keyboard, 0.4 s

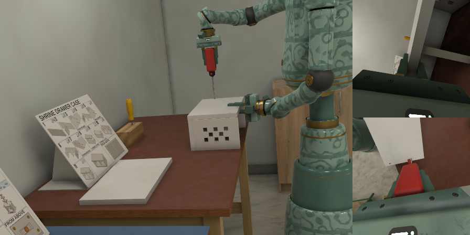R 145 173 1989, 1 100 0, -98 1 22, 42. L 197 358 1771, -88 0 48, 0 100 0, 17. Base. Camera 1297, -2 21 98, 99 11 0

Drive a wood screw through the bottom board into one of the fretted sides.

R> a1 r3 x10 L> x17
